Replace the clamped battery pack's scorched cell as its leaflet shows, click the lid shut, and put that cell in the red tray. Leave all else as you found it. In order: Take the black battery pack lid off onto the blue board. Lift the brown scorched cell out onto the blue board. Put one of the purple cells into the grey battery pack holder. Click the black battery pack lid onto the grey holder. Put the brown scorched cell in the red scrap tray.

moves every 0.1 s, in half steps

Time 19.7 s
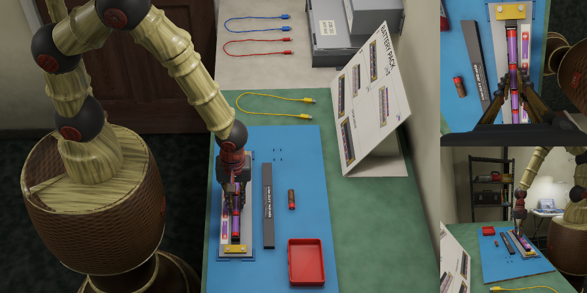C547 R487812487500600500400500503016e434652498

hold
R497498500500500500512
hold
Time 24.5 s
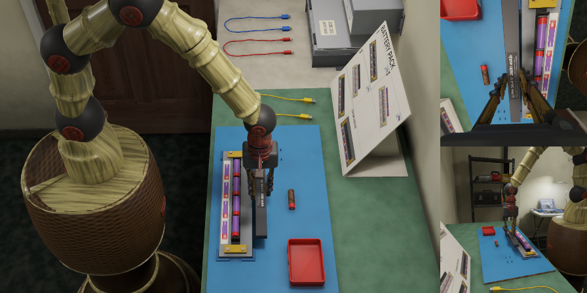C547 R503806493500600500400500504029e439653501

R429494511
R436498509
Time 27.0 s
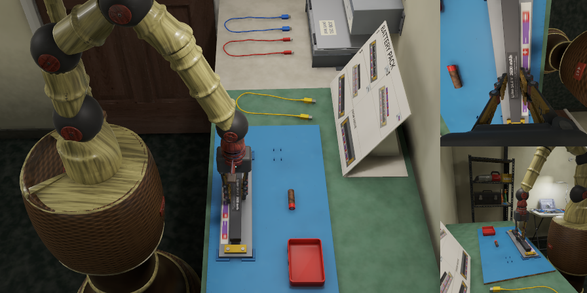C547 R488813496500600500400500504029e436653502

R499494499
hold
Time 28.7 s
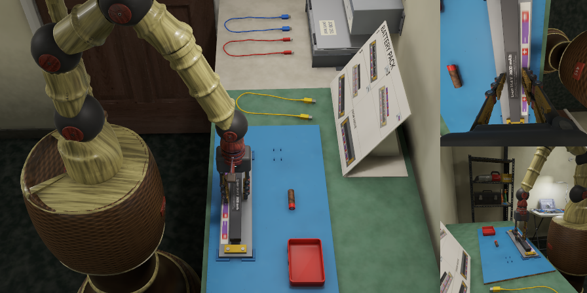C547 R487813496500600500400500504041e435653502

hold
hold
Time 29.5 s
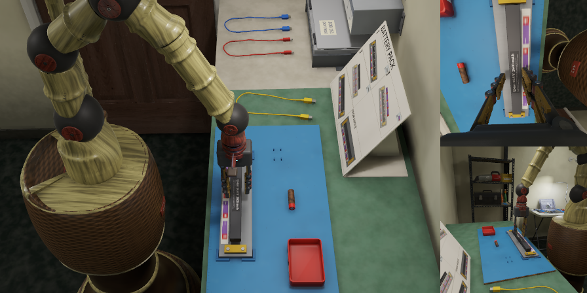C547 R489806496501600500400500504040e431649502

R566494496
R585498495
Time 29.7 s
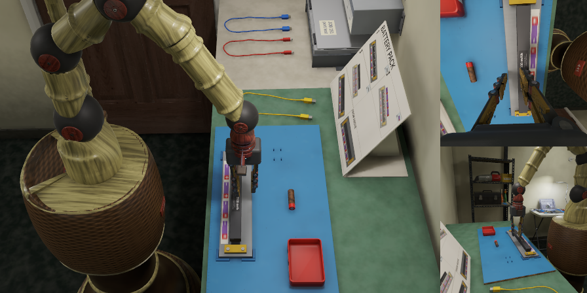C547 R494805496500600500400500504032e435651502

R595498494
R598496494
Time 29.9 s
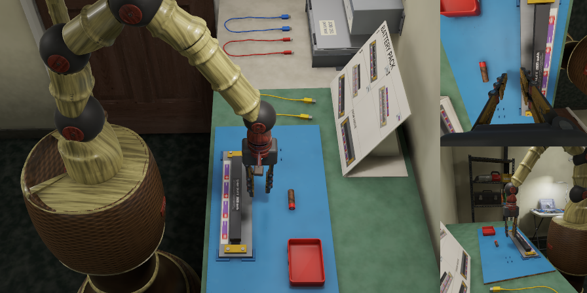C547 R505805495500600500400500504032e441654502

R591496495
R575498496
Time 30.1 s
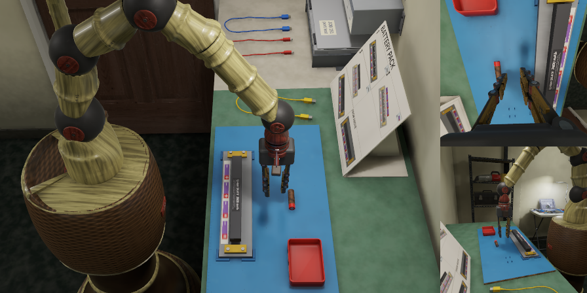C547 R515805495499600500400499504032e448657501

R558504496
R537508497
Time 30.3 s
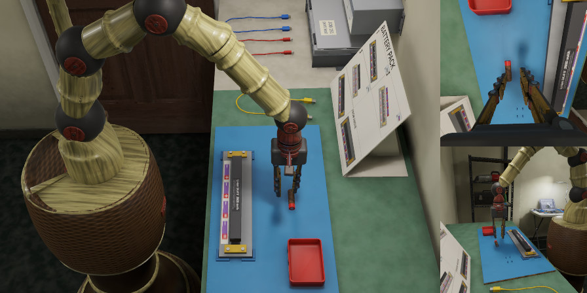C547 R523806495499600500400499504032e452660501

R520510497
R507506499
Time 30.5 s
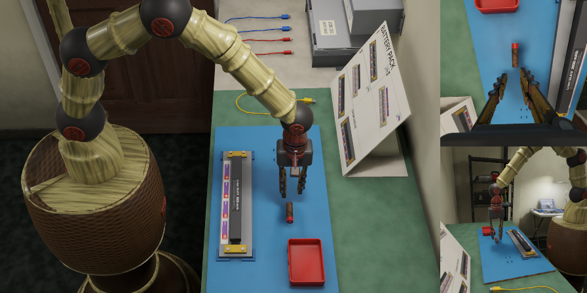C547 R528808494500600500400500504032e454662501

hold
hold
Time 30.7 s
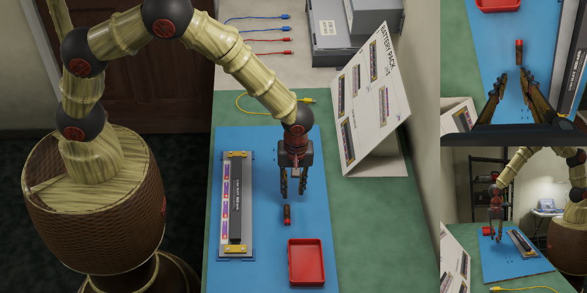C547 R528808494500600500400500504032e455662501

hold
R492498480
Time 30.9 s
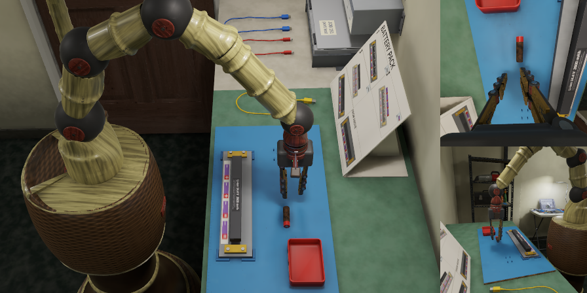C547 R528808494500600500400500504032e455662501

R485500462500502500500
R479502448
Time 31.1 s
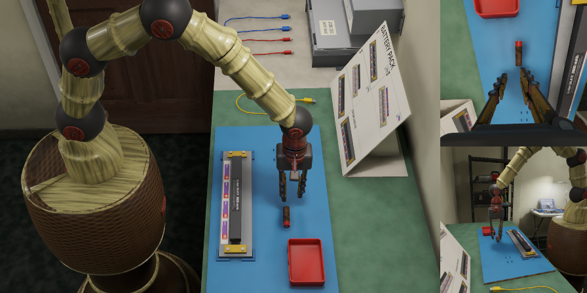C547 R526808491500600500400500504032e454662499

R476504442500504500500
R481506449
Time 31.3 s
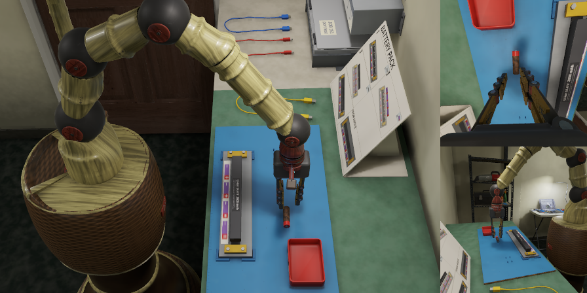C547 R524809484500600500400500506032e453662496

R486510463
R492520480
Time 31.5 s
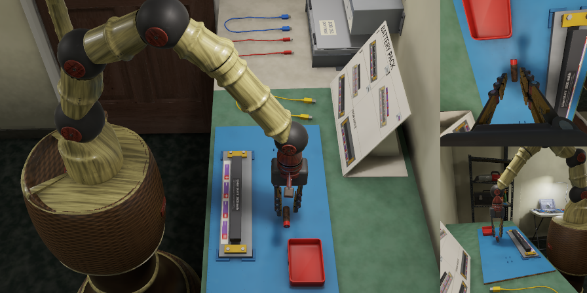C547 R523810480500600501400500506032e453662494

R496528493
R499526499
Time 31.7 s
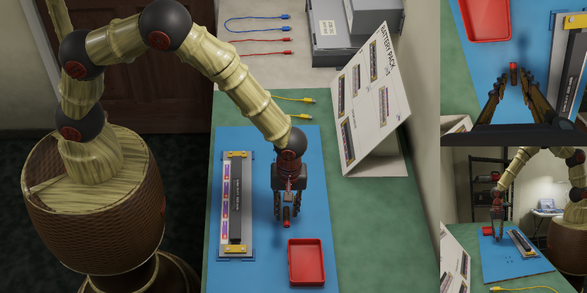C547 R522814479500600500400500506032e455664493

R500516500499500499468
R497508500
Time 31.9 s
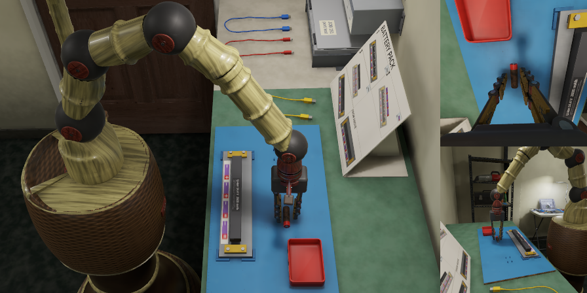C547 R523816479500600500400500506032e456665493

hold
R497498500
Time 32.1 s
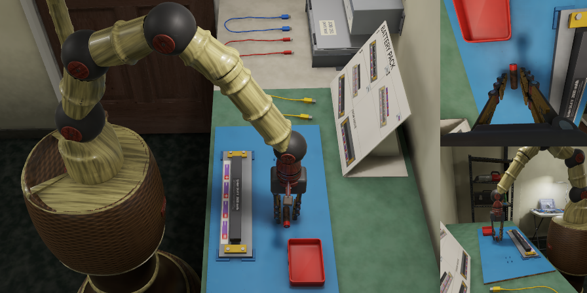C547 R522817479500600500400500506032e456666493

hold
hold
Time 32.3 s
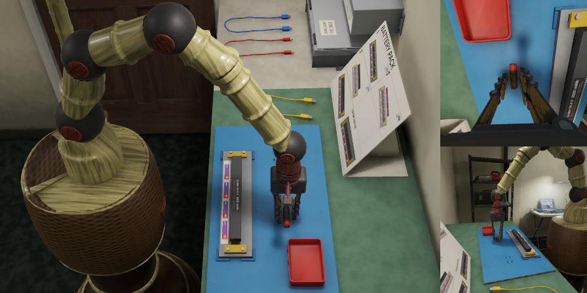C547 R522817479500600500400500506025e456666493

hold
hold
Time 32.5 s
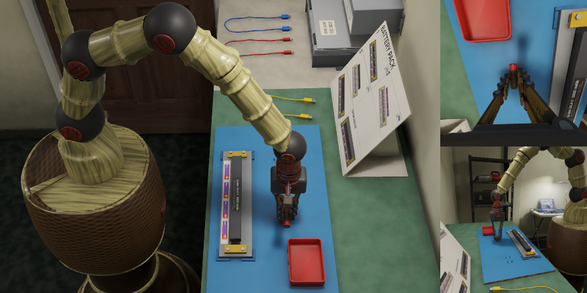C547 R522817479500600500400500506018e456666493

hold
hold
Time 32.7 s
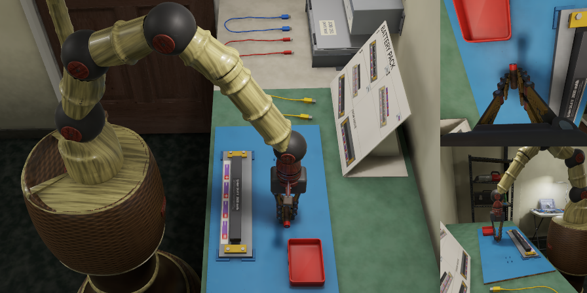C547 R522817479500600500400500506017e456666493

R497482500
R499462499
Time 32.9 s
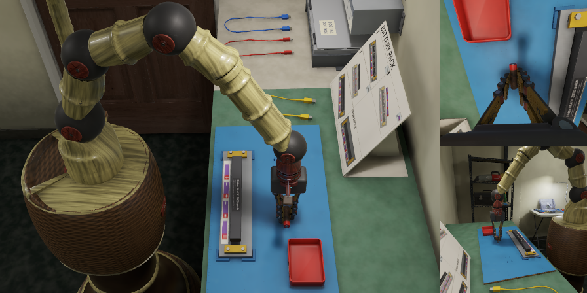C547 R522816479500600500400500506017e456665493

R501442490
R503436477
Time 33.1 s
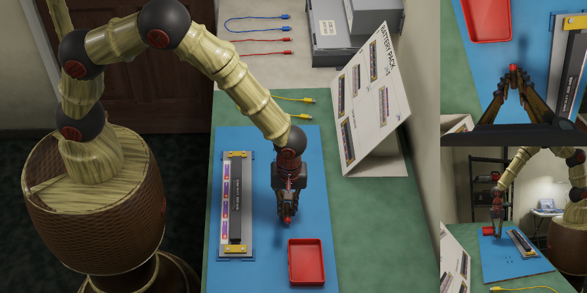C547 R523810478501600500400501506017e453662493

R507450453
R515468429
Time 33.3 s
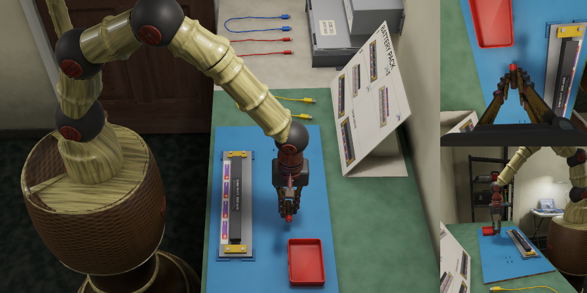C547 R524804474501600500400501506017e451660492

R519486414501498501500
R520494407
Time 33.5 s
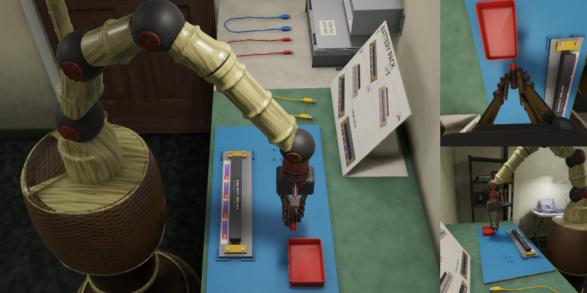C547 R526803465500600501400500505017e452661487

R519496408
R516496414499498499500
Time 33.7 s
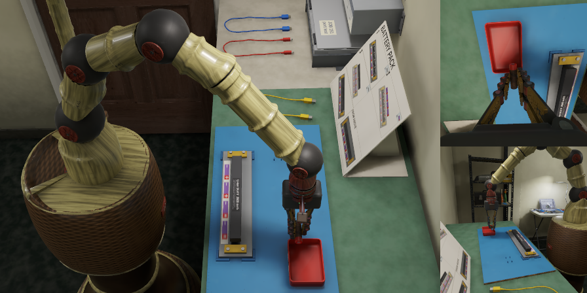C547 R528803454500600501400500505017e454663482

R513498431
R510502448
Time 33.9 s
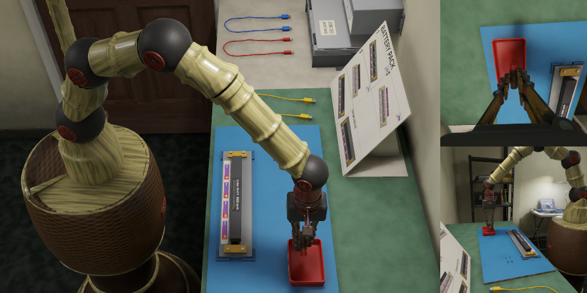C547 R530803448500600501400500504017e455666478

R506506466
R503508483
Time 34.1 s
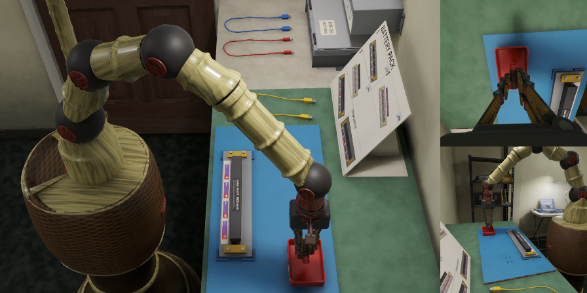C547 R531804442500600501400500504017e456667476

R500504494
hold
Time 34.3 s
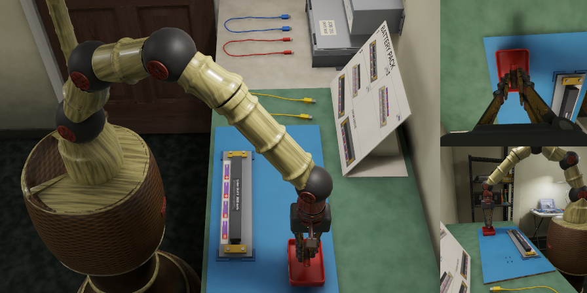C547 R531805441500600501400500504017e457668475

hold
hold
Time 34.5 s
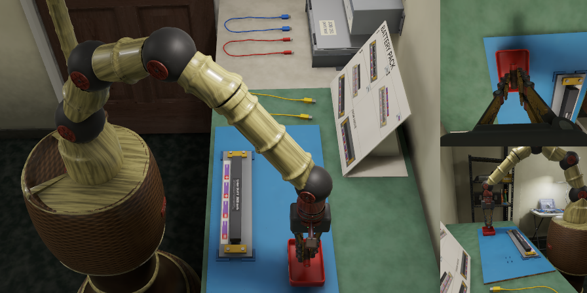C547 R531805441500600501400500504017e457668475

hold
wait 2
R499496504
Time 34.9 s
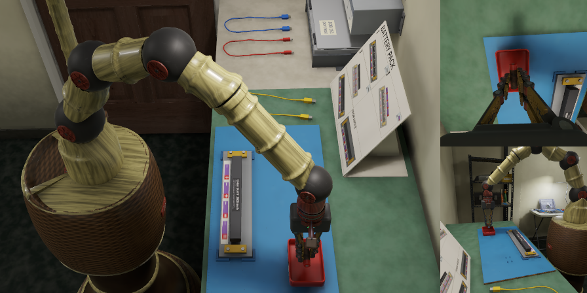C547 R531805441500600501400500504017e457668475

hold
hold
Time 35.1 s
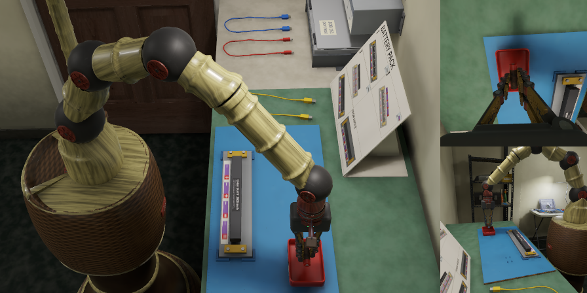C547 R532805441500600501400500504017e457668475

hold
R499514501
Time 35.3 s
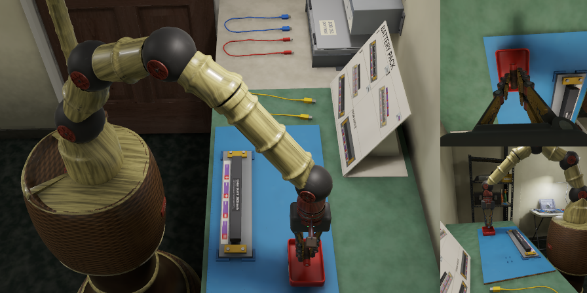C547 R532805441500600500400500504017e457668475

R499532501
R497540503
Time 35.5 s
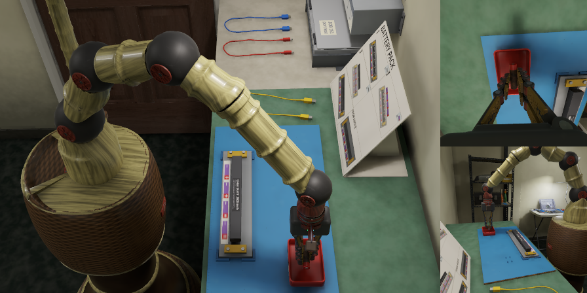C547 R532810441500600501400500504017e458670474

R500534503
R499522501
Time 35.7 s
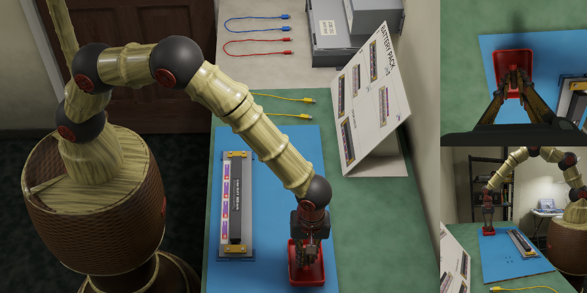C547 R532814441500600501400500504017e460672474

R497512503499500499512
R497504503
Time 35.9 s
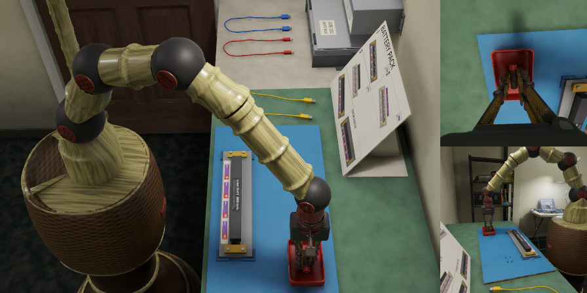C547 R532815442500600500400500504017e460673474

R499502501
hold
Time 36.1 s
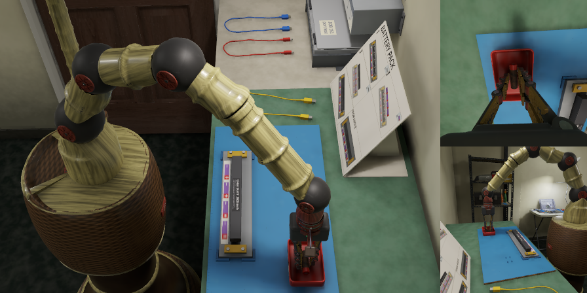C547 R532816441500600500400500504025e461674474

hold
hold
hold
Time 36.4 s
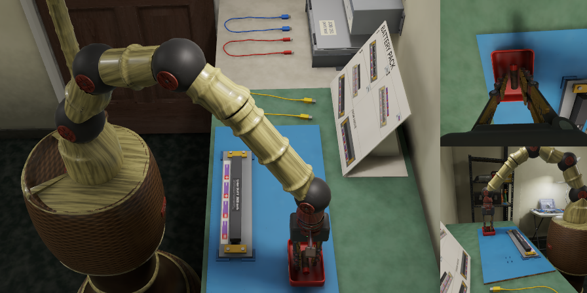C547 R532816441500600500400500504029e461674474

R497482503
R497464503
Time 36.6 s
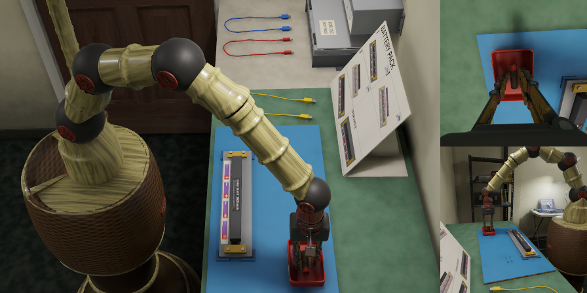C547 R532815441500600500400500504029e460673474

R496444501
R491432503500500500521
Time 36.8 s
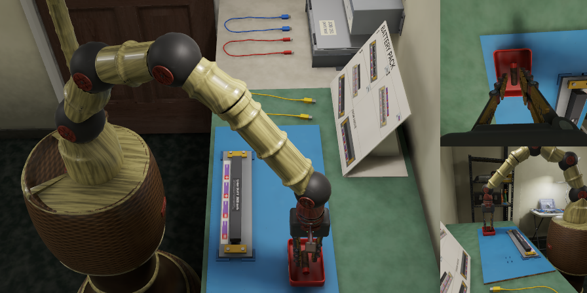C547 R531809441501600500400501504029e458670475

R482424510
R465424518
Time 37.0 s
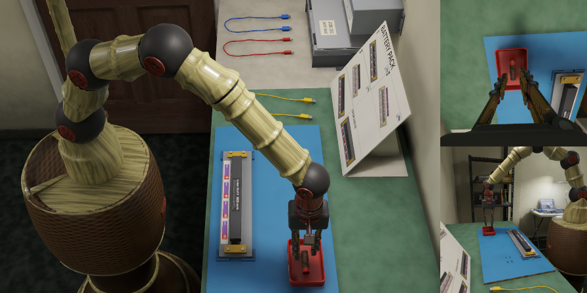C547 R531803442501600500400501504029e454665477

R453434524
R446448525
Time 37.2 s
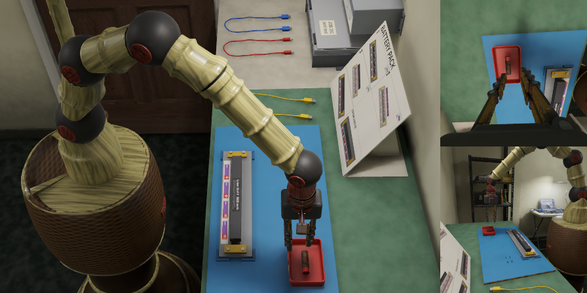C547 R527796444501600500400501504034e448659479

R450464524
R460472520
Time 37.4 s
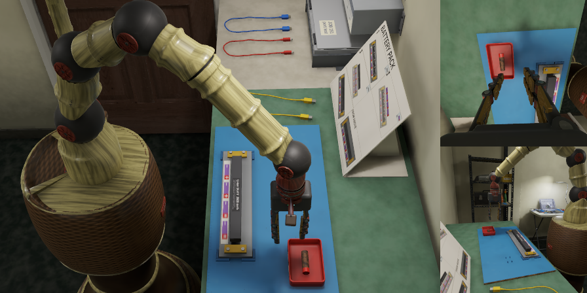C547 R520790447502600500400502504050e443655482

R473480513
R483486508
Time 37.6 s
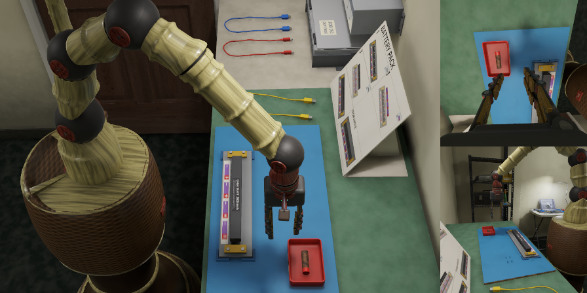C547 R517788448501600500400501504050e440653483

hold
R494496503
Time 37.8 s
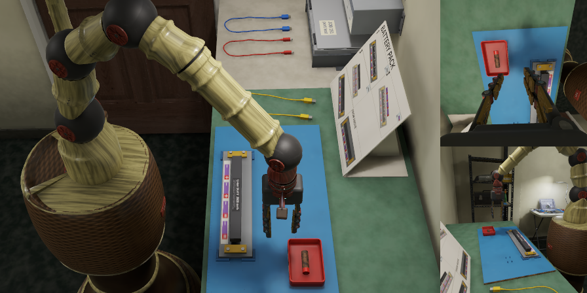C547 R516787449501600500400501504050e439652483

hold
hold
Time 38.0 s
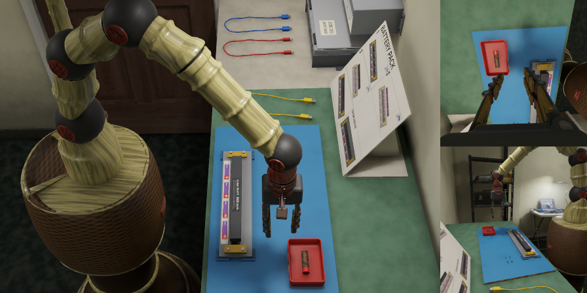C547 R516787449501600500400501504050e439652484

hold
hold
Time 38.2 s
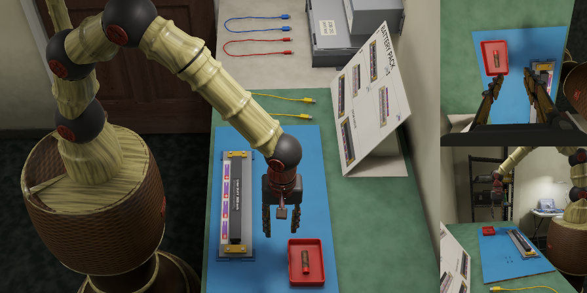C547 R515787449501600500400501504050e439652484

hold
hold
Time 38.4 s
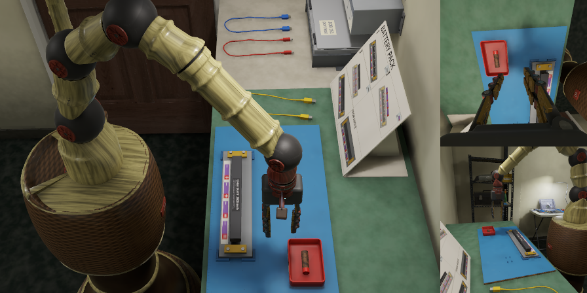C547 R516787449501600500400501504050e439652484

hold
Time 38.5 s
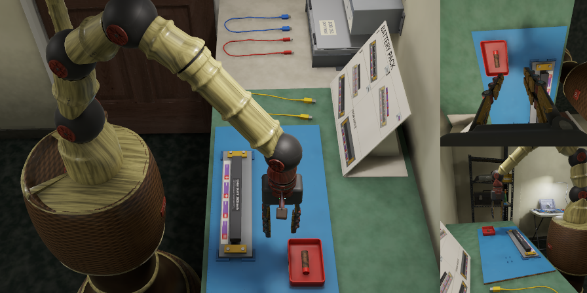C547 R516787449501600500400501504050e439652483

hold
hold
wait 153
done
